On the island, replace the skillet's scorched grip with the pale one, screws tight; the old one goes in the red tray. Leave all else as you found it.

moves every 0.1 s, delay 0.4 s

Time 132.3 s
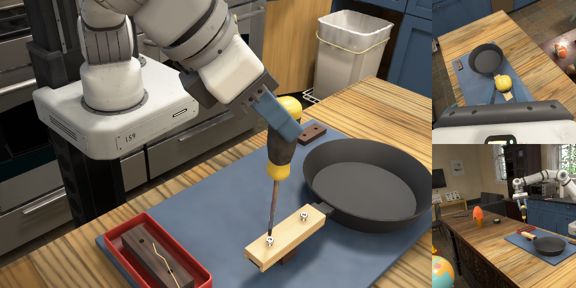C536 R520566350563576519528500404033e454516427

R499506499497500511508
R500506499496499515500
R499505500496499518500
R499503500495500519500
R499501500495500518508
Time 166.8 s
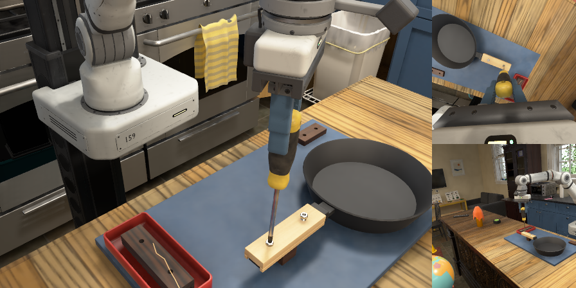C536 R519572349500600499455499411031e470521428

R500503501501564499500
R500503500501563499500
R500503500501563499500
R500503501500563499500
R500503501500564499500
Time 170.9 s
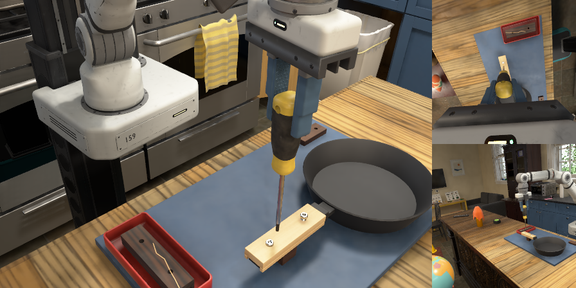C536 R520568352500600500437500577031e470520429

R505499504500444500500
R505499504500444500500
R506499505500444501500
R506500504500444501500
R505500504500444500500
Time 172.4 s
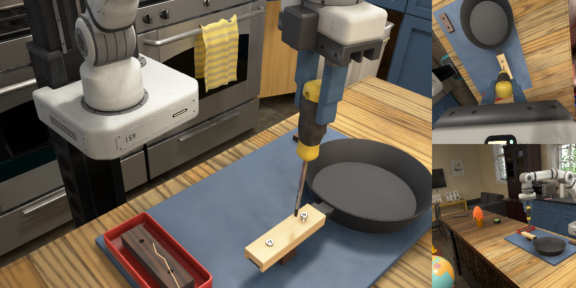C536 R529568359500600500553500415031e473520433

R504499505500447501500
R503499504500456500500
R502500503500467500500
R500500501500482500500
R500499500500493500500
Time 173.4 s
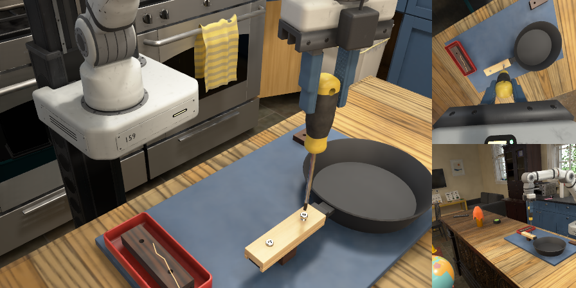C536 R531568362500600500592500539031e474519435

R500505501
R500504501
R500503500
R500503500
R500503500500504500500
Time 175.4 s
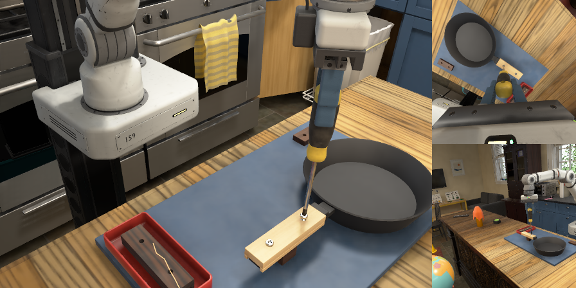C536 R532571361500600499476499403031e474519435

R500502501501563499500
R499502501501562499500
R499502501500562498500
R499502501500563498500
R500502501500563499500
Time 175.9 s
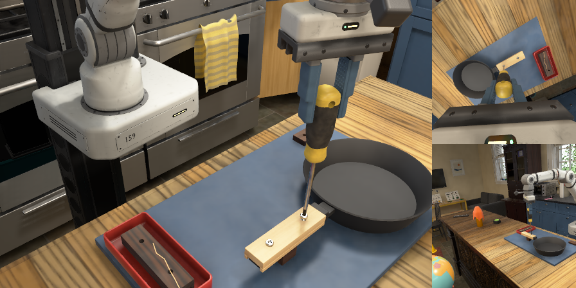C536 R531571361499600499402499479031e474519434

R501502501501562499500
R501502501500562499500
R500502501500562499500
R500502501500563499500
R501502501500563499500
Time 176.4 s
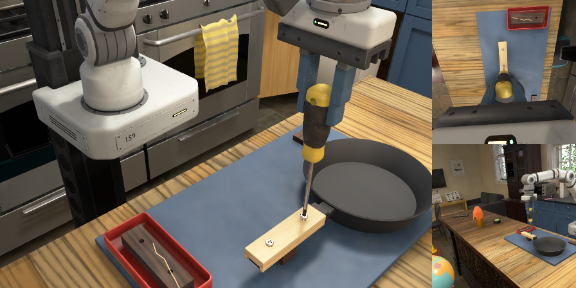C536 R531571362499600500438500578031e474519435

R501502501500558499500
R501502501500538500500
hold
hold
hold
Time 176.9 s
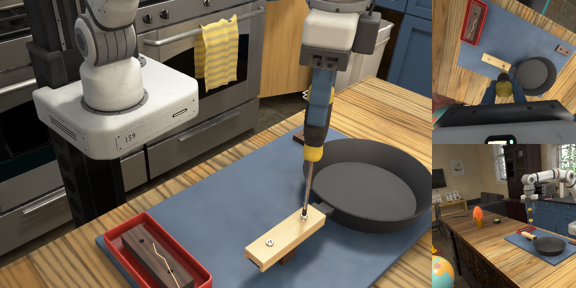C536 R531571362500600500542500591031e474518435

R500500500
R500498500501496500500
R499498499501476500500
R499498500500453500500
R499499500500441500500
R500499499500438500500
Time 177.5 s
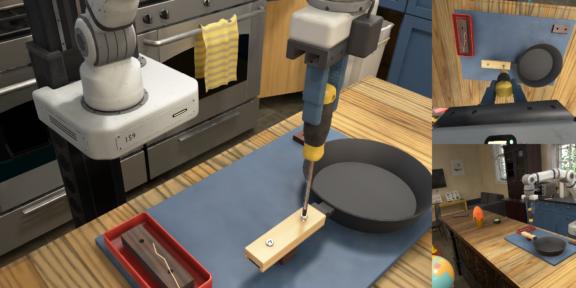C536 R531571362500600500561500579031e474518435

R500499498500438500500
R500500499500438500500
R500500500500438500500
R501500500500438500500
R501500499501438500500
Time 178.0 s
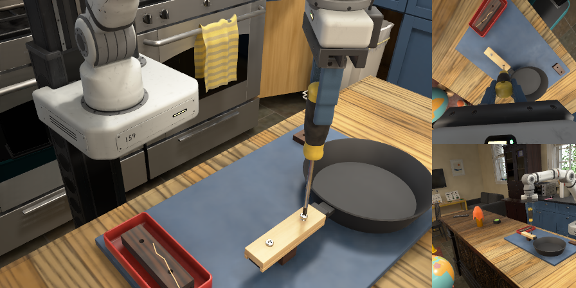C536 R531570362500600500489500599031e474518435

R501500499501438500500
R501500500500438500500
R502499500500438500500
R502499501500438500500
R501500500501438500500
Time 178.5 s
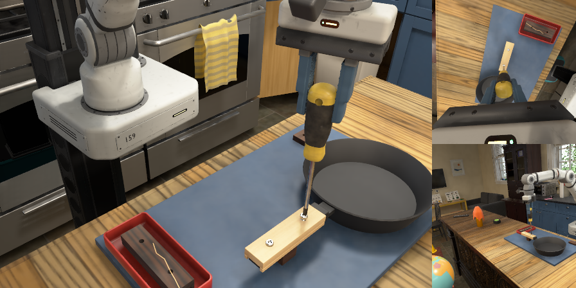C536 R531570361500600500406500534031e474519434

R501500501500438500500
R501500501500438500500
R501500502500438500500
R501500501500438500500
R500500502500438500500
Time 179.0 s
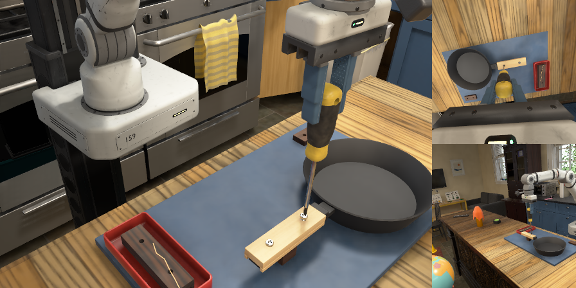C536 R532570361500600500427500431031e474519434

R500500502500438500500
R500499502500438500500
R499500501501442501500
R499502501501462501500
R499504500500489500500
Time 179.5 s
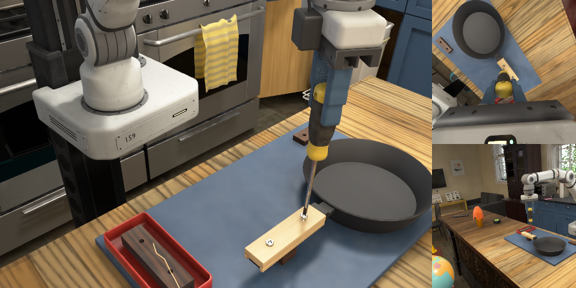C536 R532570362500600500529500404031e474519435

R500503501500522500500
R500502500501547500500
R501502499501560500500
R500502499501563499500
R500502499501563499500
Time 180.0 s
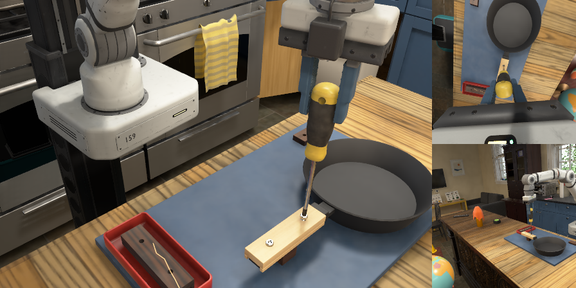C536 R532571362500600499587499451031e474518435

R500502499501563499500
R500502499502563499500
R499502500501563499500
R499502500501563499500
R499502500501563499500
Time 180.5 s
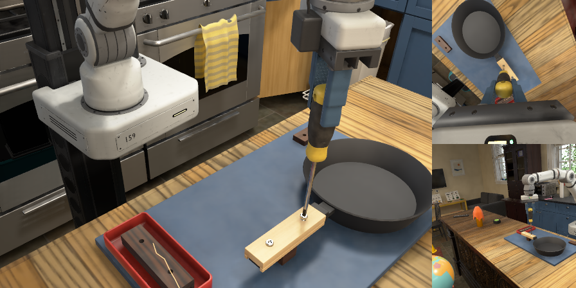C536 R532571362500600499509499400031e474519435

R500502500501563499500
R500502500501563499500
R499502501501563499500
R499502501501563499500
R499502501501563499500
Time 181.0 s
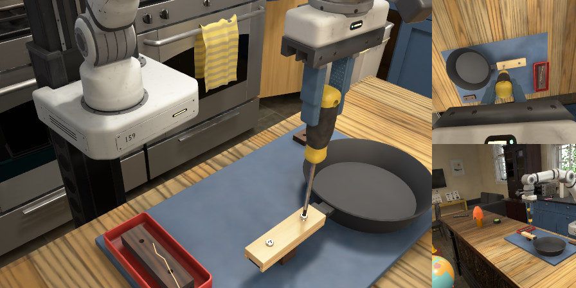C536 R531571361500600499415499448031e474519435

R500502501501563499500
R500502502500563499500
R500502502500563499500
R501502502500563499500
R501502501501563499500
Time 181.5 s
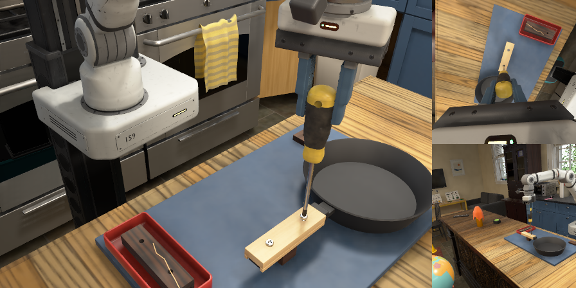C536 R531571361500600500415500553031e474519434

R501502501501563499500
R501502501501559499500
R501502500500539500500
R501502500500516500500
hold
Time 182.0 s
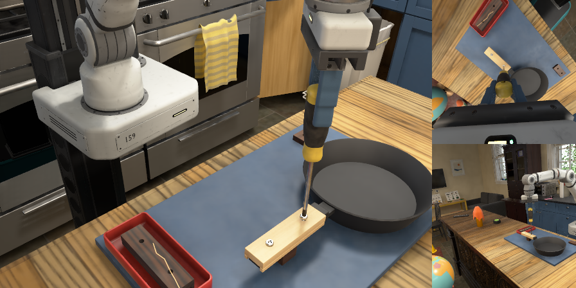C536 R531571362500600500510500600031e474518435

hold
R500500500
R500498500501497500500
R500498500500476500500
R500498499500453500500
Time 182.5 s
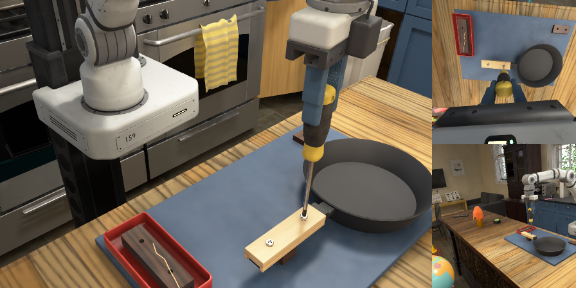C536 R531571362500600500561500579031e474518435

R500499499500441500500
R499499499500438500500
R499500499500438500500
R500500499500438500500
R501500499500438501500
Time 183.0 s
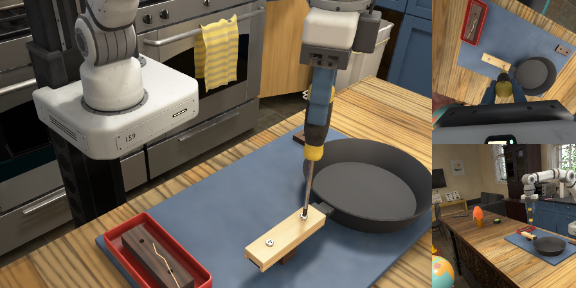C536 R531571362500600500522500598031e474518435

R501500499500438501500
R501499500501438500500
R501499500501438500500
R501500500501438500500
R501500500500438500500
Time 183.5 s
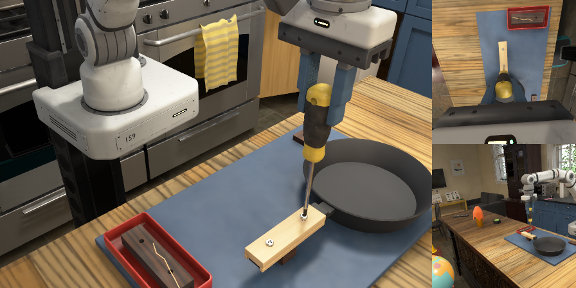C536 R531571361500600500422500563031e474519435

R501500501500438500500
R501500501500438500500
R501500501501438500500
R501500501501438500500
R501500501501438500500
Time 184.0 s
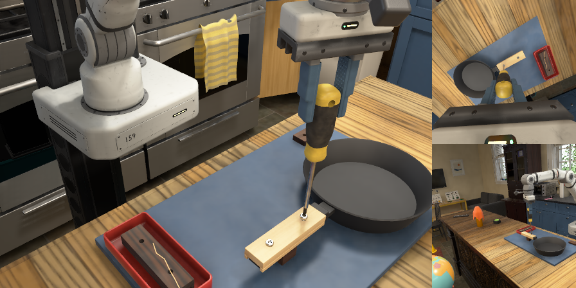C536 R531571361500600500409500458031e474519434

R501500502500438500500
R500500502500438501500
R500500502500438501500
R499500502501438500500
R499500502501442500500
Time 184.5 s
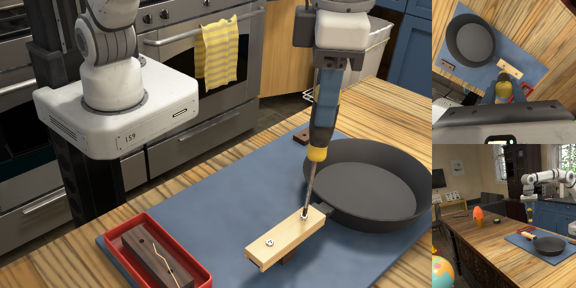C536 R532571361500600500497500400031e474519434

R499502501500462500500
R500503501500489500500
R500503500501522500500
R501502499501547500500
R501502499501560500500
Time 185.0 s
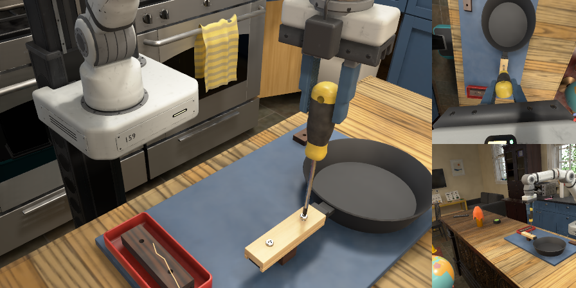C536 R532571362501600500585499448031e474519435

R500502499501563499500
R499502500501563499500
R499502499501563499500
R500502500501563500500
R500502500501563499500
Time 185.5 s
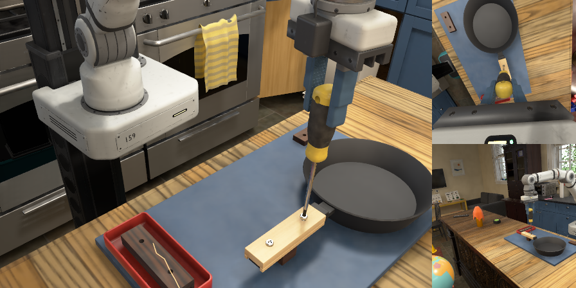C536 R532571362500600499541499409031e474519435

R499502500501563499500
R499502500501563499500
R499502500502563499500
R499502500501563499500
R499502501501563499500
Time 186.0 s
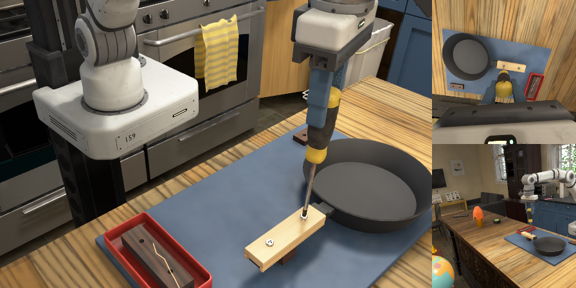C536 R532571361500600499437499422031e474519435

R500502501501564499500
R500502501501564499500
R500502501501563499500
R500502502500563499500
R500502502500563499500
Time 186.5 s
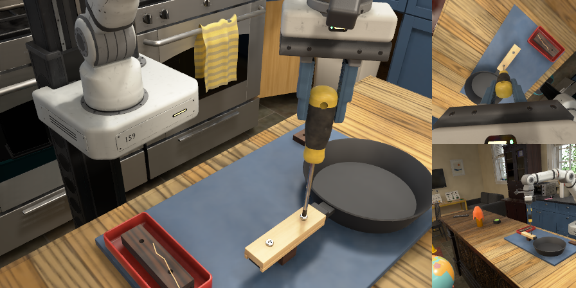C536 R531571361500600499402500522031e474519435

R500502501500563499500
R501502501501563499500
R501502501501563499500
R501502501500559499500
R501502501500539499500
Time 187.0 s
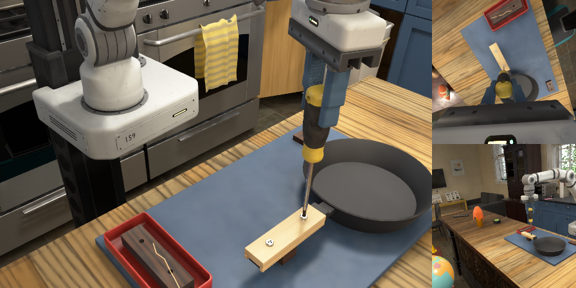C536 R531571362500600499477501597031e474518435

R501502500501516500500
hold
R500502500
hold
R500500500
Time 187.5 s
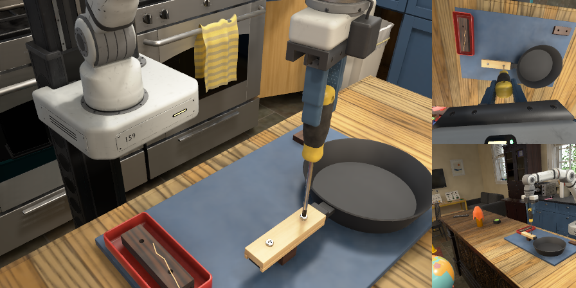C536 R531571362500600499561500579031e473518435

R500498500501497500500
R500497500500476500500
R499497500500453500500
R499498499500441500500
R499500498500438500500
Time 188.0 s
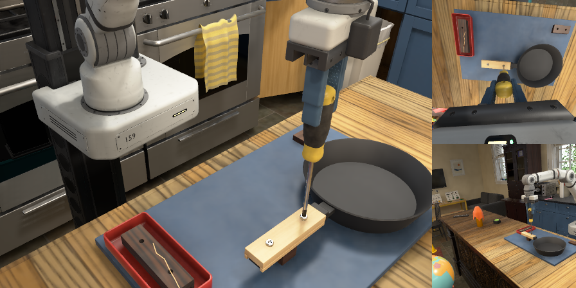C536 R531571362500600500561500579031e474518435

R500500499500438500500
R500499500500438501500
R501500499500438501500
R501500499500438500500
R500500499500438500500
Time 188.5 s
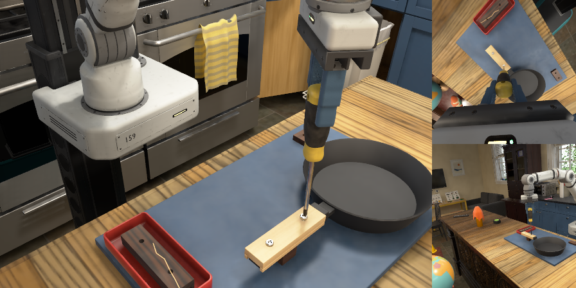C536 R531571362500600500478500597031e474518435

R501499500500438500500
R501500500500438500500
R501500500500438500500
R501500501500438500500
R502500501500438501500
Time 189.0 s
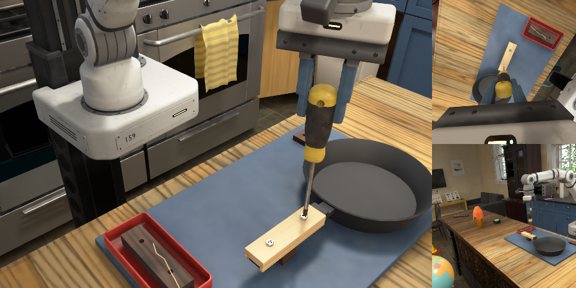C536 R531571361500600500403500524031e474519434

R502500501500438501500
R501499501501438500500
R500499501501438500500
R500500501500438500500
R500500502500438501500
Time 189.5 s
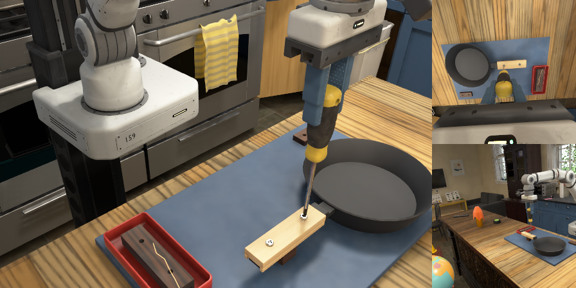C536 R532571361500600499436499423031e474519434

R500500502500438501500
R499500501500438501500
R499500501501442500500
R499501501501462500500
R500503501500489500500
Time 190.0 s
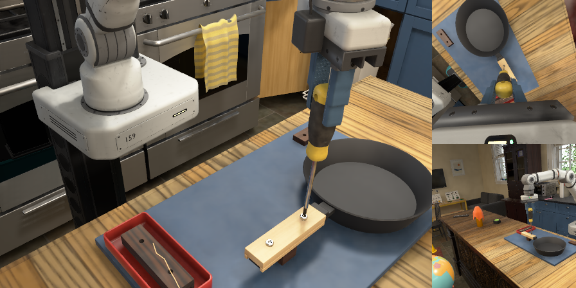C536 R532571362500600500540500408031e474519435

R500503501500522500500
R500502500501547500500
R500502499501560499500
R500502499501563499500
R500502499501563500500
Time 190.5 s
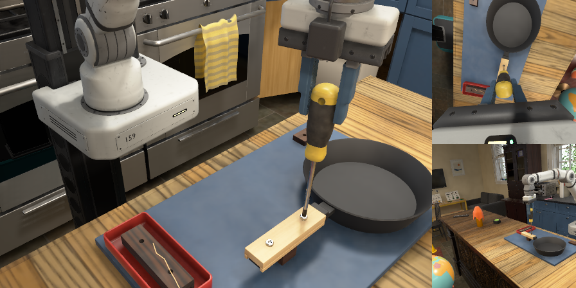C536 R532571362500600499586499448031e474518435

R500502499501563500500
R500502499501563500500
R499502500501563499500
R499502500501562499500
R499502500501562499500
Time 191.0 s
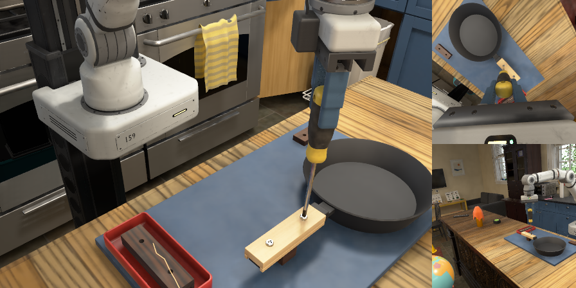C536 R532571361500600499498499400031e474519435

R499502500501563499500
R499502500501563499500
R500502501501563499500
R500502501501563499500
R500502501500563499500
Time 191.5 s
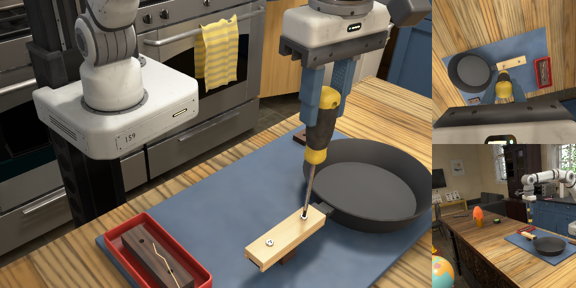C536 R531571361500600499410500457031e474519434

R500502502500563499500
R500502502500563499500
R500502501501563499500
R500502501501563499500
R501502501500563499500
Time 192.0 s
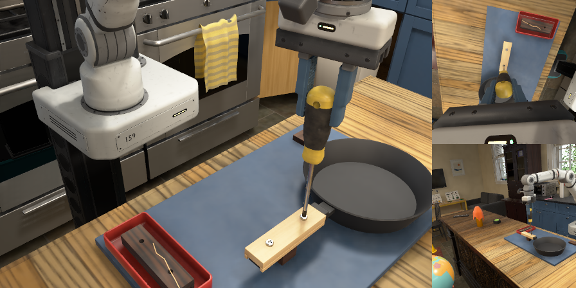C536 R531571361500600500422500562031e474519434

R501502501500562500500
R501502501500558500500
R501502500501538500500
R500502500500516500500
hold
